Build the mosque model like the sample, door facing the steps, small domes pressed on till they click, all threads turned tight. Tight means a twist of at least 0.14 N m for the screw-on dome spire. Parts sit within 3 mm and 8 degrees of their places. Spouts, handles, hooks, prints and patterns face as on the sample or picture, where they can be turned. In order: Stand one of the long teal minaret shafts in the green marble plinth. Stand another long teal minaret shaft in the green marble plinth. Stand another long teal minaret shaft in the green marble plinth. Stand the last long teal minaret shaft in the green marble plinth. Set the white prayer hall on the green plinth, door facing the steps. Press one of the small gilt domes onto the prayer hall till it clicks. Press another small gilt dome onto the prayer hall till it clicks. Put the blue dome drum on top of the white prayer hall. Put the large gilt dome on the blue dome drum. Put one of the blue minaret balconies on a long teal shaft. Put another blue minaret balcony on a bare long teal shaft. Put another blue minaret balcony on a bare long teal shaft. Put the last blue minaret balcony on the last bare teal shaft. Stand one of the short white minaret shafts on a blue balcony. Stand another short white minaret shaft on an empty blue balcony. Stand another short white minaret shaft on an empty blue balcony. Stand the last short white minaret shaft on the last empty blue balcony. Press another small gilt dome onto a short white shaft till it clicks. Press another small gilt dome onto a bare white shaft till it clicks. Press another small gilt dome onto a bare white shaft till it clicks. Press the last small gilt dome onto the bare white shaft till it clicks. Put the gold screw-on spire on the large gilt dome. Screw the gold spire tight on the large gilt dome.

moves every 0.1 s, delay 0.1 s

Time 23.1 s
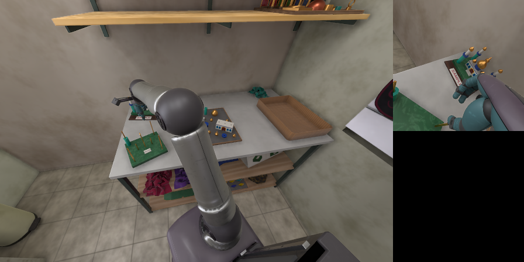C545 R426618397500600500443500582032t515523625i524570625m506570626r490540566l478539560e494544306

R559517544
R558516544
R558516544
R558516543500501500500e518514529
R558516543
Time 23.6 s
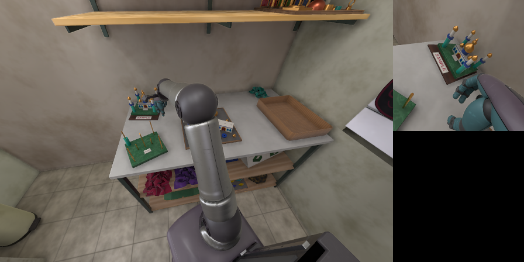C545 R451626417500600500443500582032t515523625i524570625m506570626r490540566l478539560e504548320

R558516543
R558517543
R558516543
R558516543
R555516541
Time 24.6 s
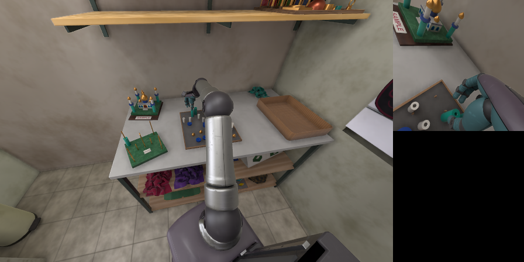C545 R490638447500600500444500583032t515523625i524570625m506570626r490540566l478539560e519565341

hold
hold
R501500499
hold
hold
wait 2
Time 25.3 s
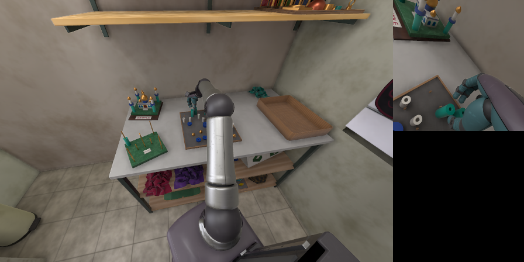C545 R493640449500600500444500583032t515523625i524570625m506570626r490540566l478539560e520568343

R499500498
hold
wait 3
R500504499
R500509499
R500513499
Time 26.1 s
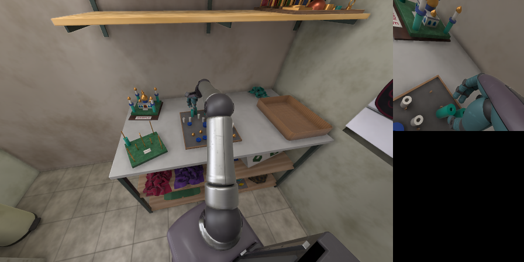C545 R493641449500600500444500583032t515523625i524570625m506570626r490540566l478539560e520568343

R500514499
R500512499
R500510499
hold
hold
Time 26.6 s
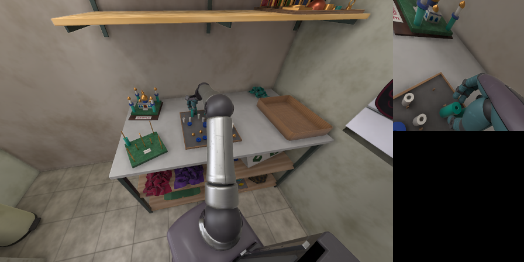C545 R493646449500600500444500583032t515523625i524570625m506570626r490540566l478539560e520569344

hold
hold
Rt500506500i500495500m500494500
hold
Rt500506500i500495500m500494500
Rt500506499i500495500m500494499
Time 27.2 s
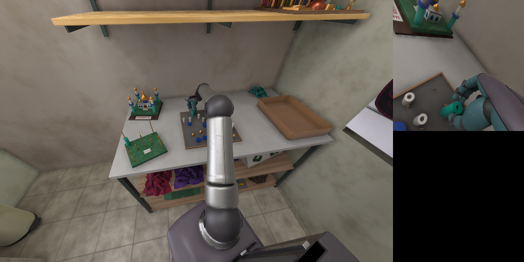C545 R493646449500600500444500583021t515529625i524565625m506564626r490540566l478539560e520569344

Ri500495500m500494499
Rt500501499i500495500m500499499
Ri500499500m500499500
Rt501509498i499498499m500496498r500500499l501500499
Rt501515496i499496498m500493497r500500497l501500497
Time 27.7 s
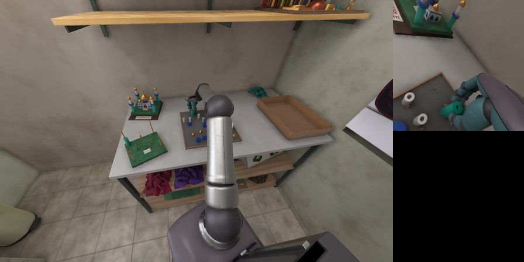C545 R493646449500600500444500583018t515529624i524562626m506562626r490540566l479539559e520569344

Ri499495498
R500497499r500500497
R499487498t501512497r500500497l501500498
R496475495l501500498
R484465485500501500500r500500497l500500498
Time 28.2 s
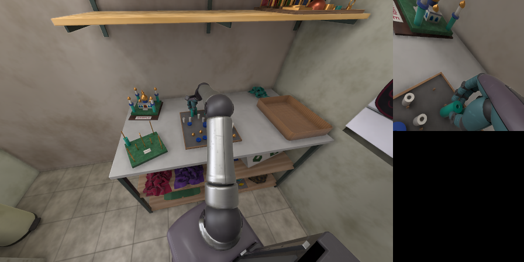C545 R492644449500600500444500583016t515531624i524562625m506562625r490540562l479539555e520568343

R470461474500502500500r500500497l500500498
R457464463500503500500t501514496i499494498m500493497l500500498
R450468457500503500500t501515495i499493498m499492497r500501497l500501498
R447472453500504500500t501517495i499492498m499491497l500501498
R446473452500504500500
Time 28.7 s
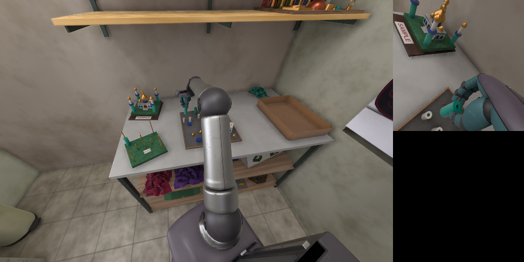C545 R477630436500600500447500585015t516531624i524562625m506562625r490541558l479540552e512555331

R445473452500504500500r500501499l500501499
R445473452500504500500i498492497m500491496
R446474453500504500500
R446474453500504500500r499501499
R446474453500504500500
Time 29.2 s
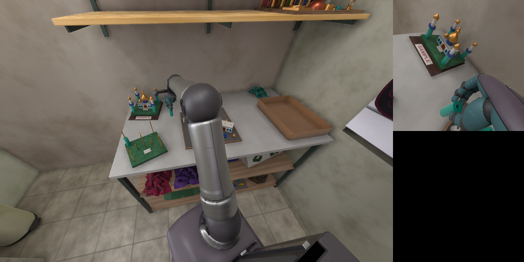C545 R455620417500600500452500588015t515531624i524561625m506562625r490542557l478541551e502546315

R446474453500503500500
R450476456500503500500
R455480460
R465488468499502500500
R473495476
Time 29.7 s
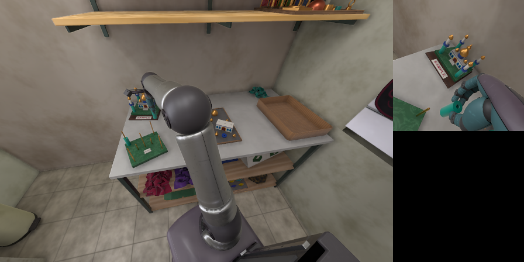C545 R437612402500600500456500590015t515531624i524561625m506561625r490542556l478541551e497542305

R485499485
hold
R498500497
hold
hold
hold
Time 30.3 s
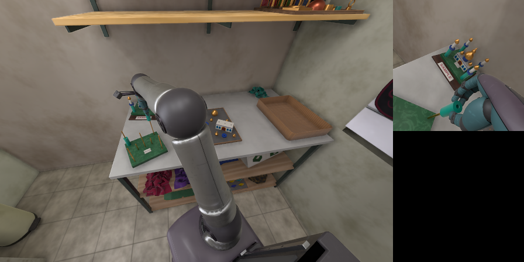C545 R431612397500600500456501590015t515531624i524561625m506562625r490542556l478541551e494542302

hold
R502499500
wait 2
R502501499501500500500
R502503499
R502505499
R502507499
R501510500
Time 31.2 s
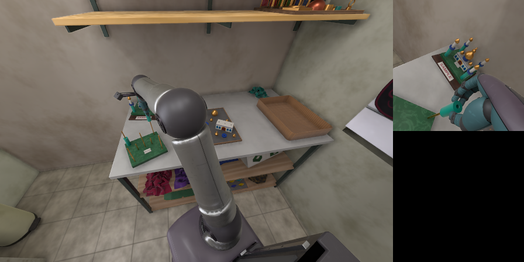C545 R432614397500600500456500590015t515531624i524561625m506562625r490542556l478541551e494542301

R501512500t500517495r500501499
R501516500
R502520499
R502525499
R502529499
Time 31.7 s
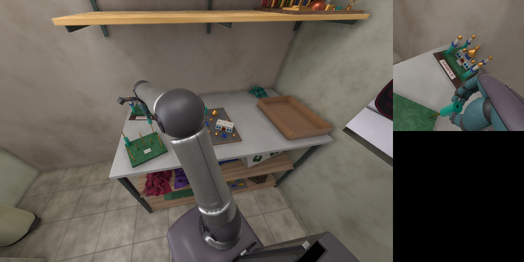C545 R432620397500600500456500590015t515531624i524561625m506562625r490543556l478541551e493543303

R501533499
R501534500501500501500
R501533500
R501530500
R501527499
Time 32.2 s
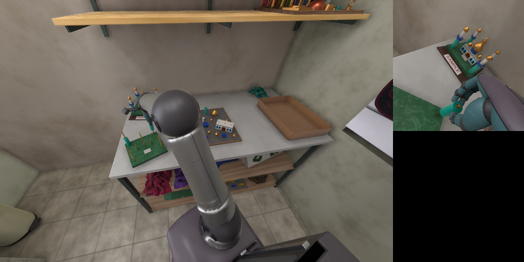C545 R432634397500600501456499590015t515531624i524561625m506562625r490543556l478541551e490545306

R501523499
R502520499
R501516500
R502512500
R501508500
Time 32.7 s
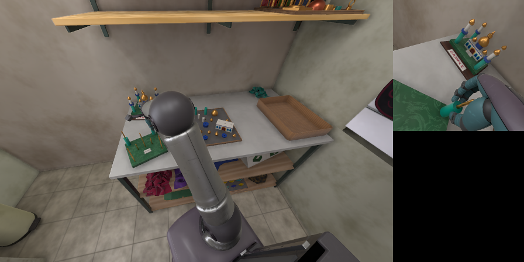C545 R432642397500600501456499590015t515531624i524561625m506562625r490543556l478541551e488547308

R501505499
hold
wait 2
Rt501509497i499496499m500496498
Rt501500500i500499500m500499500
Rt500498500i500502500m500502500
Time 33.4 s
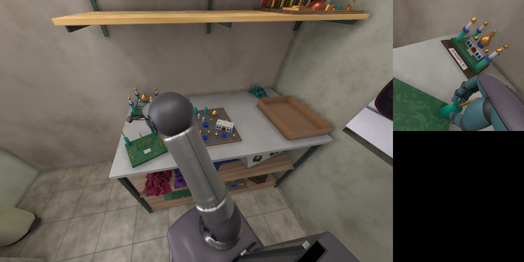C545 R431643397500600501456499590017t515530624i524562625m506562625r490543556l478541551e487547308

Rt500496500i500504500m500504500
Rt500493500i500509500m500509500r500499502l500499502
Rm500508500r500497503l500499504
Rt500496500i500504500m500504500r500498506l500499503
Rt500499500r500499504l501499505
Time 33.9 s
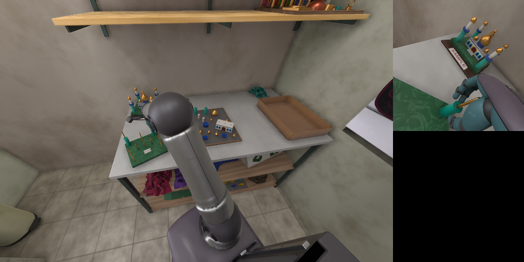C545 R431643397500600501456499590033t515523625i524570625m506571626r490540559l478540554e487547308

R502493500l501499504
R502482500t500501500r500500502l501499504
R501466500r500500502
R501451499r500500502
R509449506r500500502
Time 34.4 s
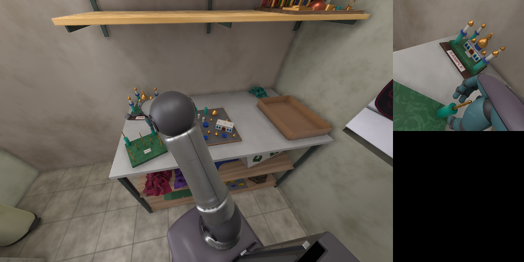C545 R432638397500600501456499590032t515524625i524570625m506570626r490540563l479539559e489546307

R522459518500501500500r500500502
R537477530499503500500r500500502
R547493539499505500500
R552504544499507500500
R554509546500507500500
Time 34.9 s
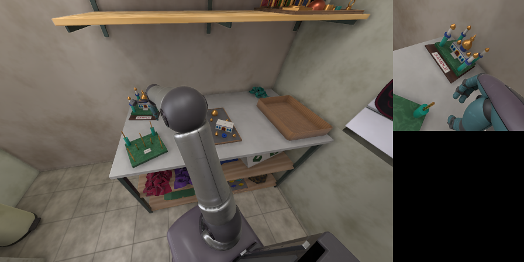C545 R444626408500600500460500592031t515524625i524570625m506570626r490540566l479539559e496545309

R555511546500508500500
R556511546500508500500
R556512546500508500500
R555512546500507500500
R555512546501507500500
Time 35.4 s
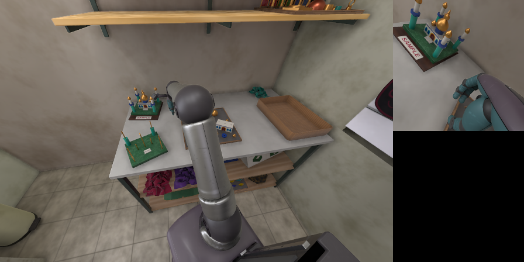C545 R466631427500600500470500595031t515524625i524570625m506570626r490540566l479539559e501550321

R555512546501508500500
R555512546501508500500
R554512546500508500500
R552511543500507500500
R547510539500506500500
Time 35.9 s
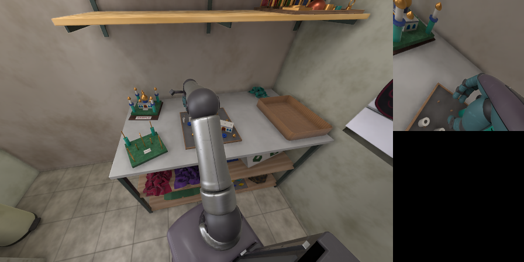C545 R485635444500600500479500598031t515524625i524570625m506570626r490540566l479539559e506557332

R540510532
R531511525
R521509517
R512506509
hold
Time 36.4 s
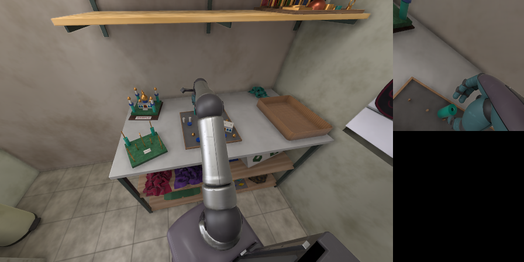C545 R499640456500600500483500599031t515524625i524570625m506570626r490540566l479539559e512568343

hold
R500499499
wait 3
R499499499
R499498498
hold
hold
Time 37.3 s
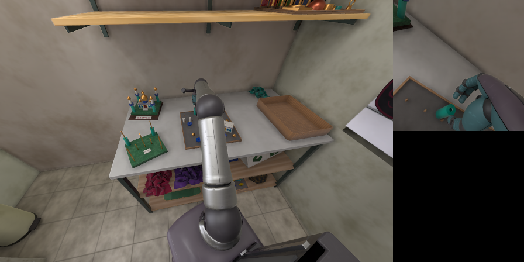C545 R499640456500600500483500599031t515524625i524570625m506570626r490540566l479539559e512569343

R500499499
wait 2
R500504499500501500500
R500509499
R500514499
R501515499
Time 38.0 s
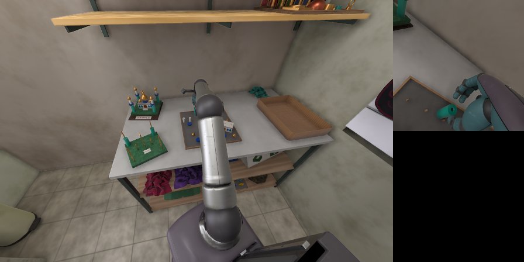C545 R499642456500600500484500599031t515524625i524570625m506570626r490540566l479539559e512569343

R501514499
R501511499
R500507499
hold
hold
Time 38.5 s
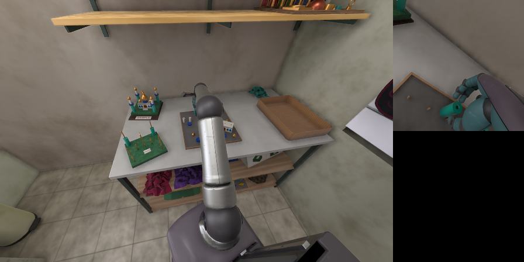C545 R499647456500600500484500599031t515524625i524570625m506570626r490540566l479539559e512570344

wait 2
Rt500506500i500495500m500495500
hold
Rm500495500
Rt500505500i500495500m500494500
Rt500505500m500495500
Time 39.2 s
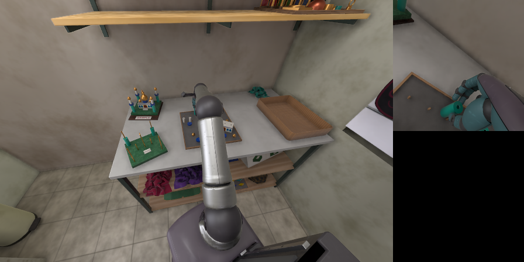C545 R499647456500600500484500599021t515529625i524565625m506565626r490540566l479539559e512570344

Rt500502500i500495500m500494500
Rt500500499i500495500m500500499
Rt500508498i499497499m500496498
Rt501516495i499496498m500494497r500500497l500501498
Rt502519495i499496498m500492497l501500497
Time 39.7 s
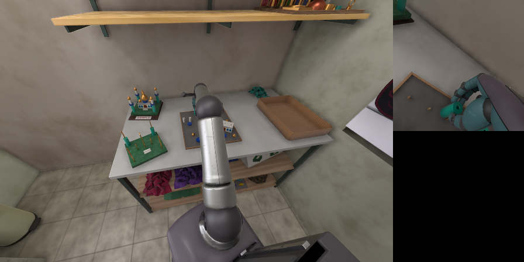C545 R499647456500600500484500599017t515529625i524561626m506562626r490540566l479539559e512570344

R500493498t501514496m500493497r500500497l501500497
R500482498r500500497l501501498
R495471489500499500500i499494498r500500497l501500498
R487464475500496500500m500492497l500500498
R478464460500492500500t501514496r500500497l500500498
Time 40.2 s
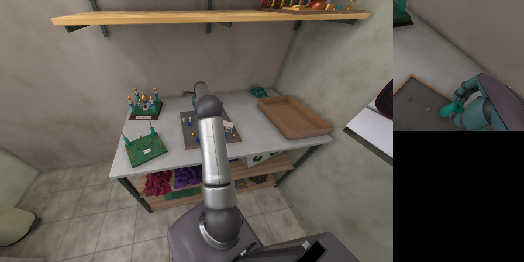C545 R498643455500600500484500599015t515532624i524562625m506563626r490540561l479540555e512568343

R472469448500487500500t501516495i498493498m500491497l500500498
R468475441500484500500t501518494m500490496r500501497l500501498e502459457
R466479438500482500500l500501498
R466480437500481500500m499490496
R466480437500481500500r500501499l500501499
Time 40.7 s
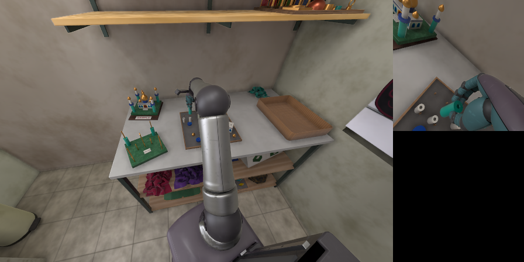C545 R486630434500600500466500594015t515532624i524562625m507563626r490541557l478541552e513550324

R467481437499481500500
R466481437499481501500
R466481438499481500500t501517495i499492498r499502499
R466481438500481500500
R466480438500481500500
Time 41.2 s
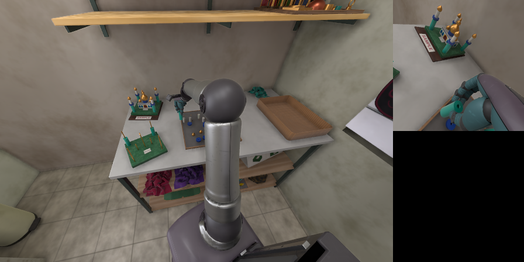C545 R474624412500600500445500583015t515532624i523562625m506563626r490542556l478541551e516541311

R467481437499481500500
R467481437499481500500
R467481438499481500500
R468482441500483501500
R471484446500486501500
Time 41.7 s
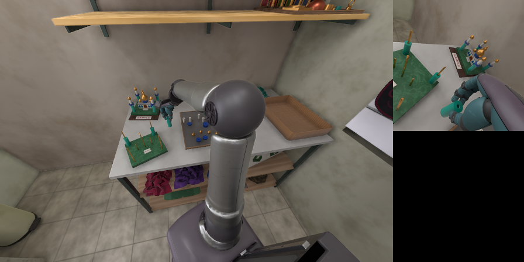C545 R459616385500600500423500564015t515532625i524562626m506562626r490543556l478542551e518535293

R476488453499490500500
R481493463499494500500
R487497474
R493499485
hold
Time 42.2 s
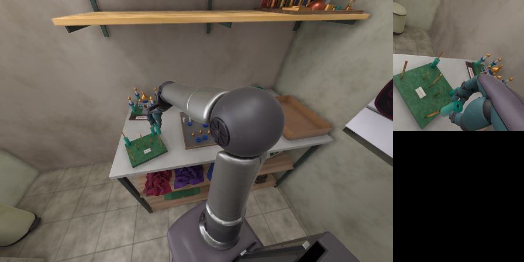C545 R451612370500600500417500555015t515532625i524562626m506562626r490543556l478542551e519534285

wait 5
R502499500
hold
hold
R502500500
hold
Rt500517495i499492497
hold
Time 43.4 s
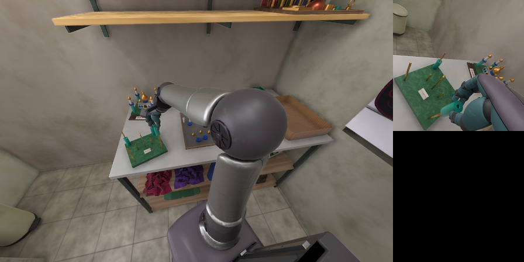C545 R450612368500600500417500555015t515532625i524562626m506562626r490543556l478542551e519533284

R501500499501500501500
R502501499501500502500
R503504499502500502500
R503506499501500502500
R502509499
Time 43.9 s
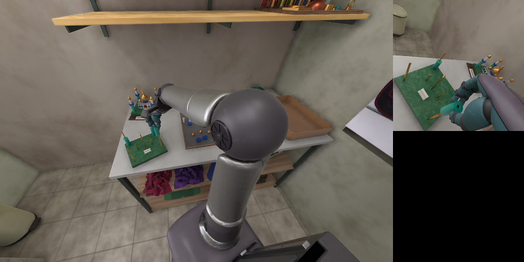C545 R450613368498600501417498555015t515532625i524561625m506562626r490543556l478542551e519533284

R501511499
R501514499
R501518499
R501523499
R501528499
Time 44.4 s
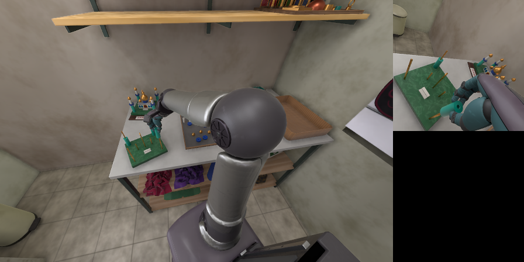C545 R450618368498600501417497555015t515532625i524561625m506562626r490543556l478542551e519534285

R501531500
R501533500
R501533500
R501532500
R501529500
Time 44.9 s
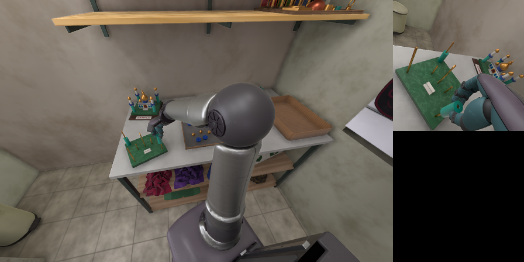C545 R450630368498600501417498555015t515532625i524561625m506562626r490543556l478542551e518535291

R501526500
R501522499
R501518499
R501514499
R501510499
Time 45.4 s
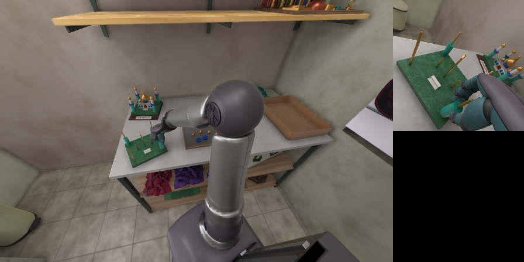C545 R450641368498600501417498555015t515532625i524561625m506562626r490543556l478542551e518537299

R501507499
hold
hold
hold
Rt501513496i499494498m500493497
Rt500504499i500498499m500498499
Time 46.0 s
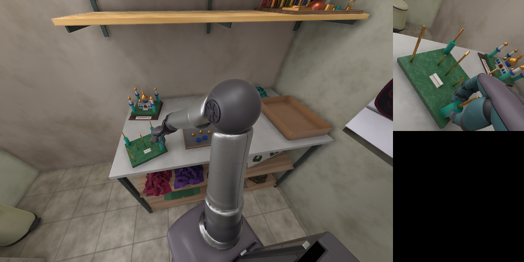C545 R450644368498600501417497555016t515531625i525561625m506563626r490543556l478542551e518537300

Rt500499500i500501500m500501500
Rt500497500i500503500m500503500
Rt500495500i500505500m500505500
Rt500491500i500509500m500508500r500498504l500499502
Rt500494499i499506500m500506499r500499504l501498505
R501499500m500502499r500498507l500499504
hold
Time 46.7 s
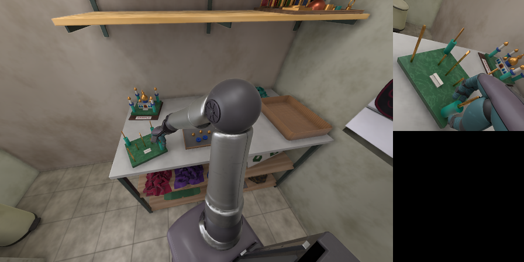C545 R450644368498600501417497555032t515523624i524570625m506571625r490541560l478540554e518537301

Rr500500503l500500502
R501497499t500501500r500500502
R501488499r500500502
R501475499r500500502l501500502
R501458499r500500502
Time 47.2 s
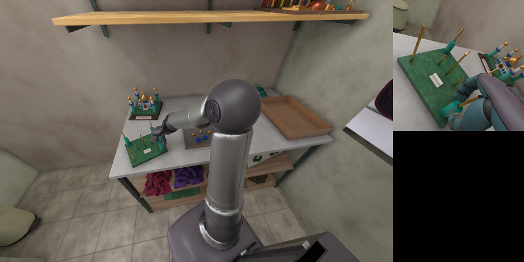C545 R451643368498600501417497555032t515523624i523570625m506570625r490541564l478540557e518537300

R502448502
R511452513500501500500
R523464527500504500500l500499501
R533482541500509500500
R540496550500513500500
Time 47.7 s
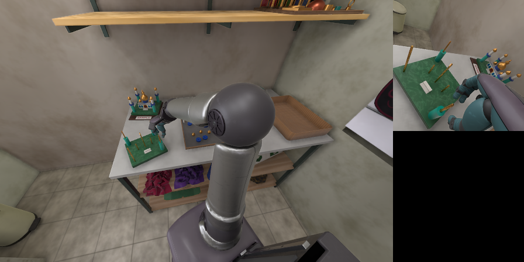C545 R453627371498600501417497556031t515524624i523570625m506570625r490541566l479540559e519535291

R543505554499517499500
R545509556499519499500
R545510556500519499500
R545510555500519500500
R545509555500519500500
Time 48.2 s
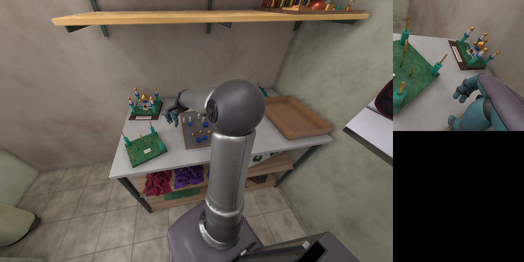C545 R471628395499600501433499574031t515524624i523570625m506570625r490541566l478539559e519538303

R544509555500520500500
R544509556500520499500
R544510556501520499500
R544509556501519499500
R544509555500519499500
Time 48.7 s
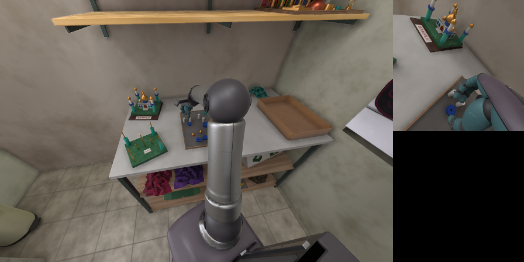C545 R488632417499600500455499590031t515524624i523570625m506570625r490541566l478539559e517544316

R544509555500519500500
R544510555500520500500
R544510555500520500500
R543509554500519499500
R539509549500515499500
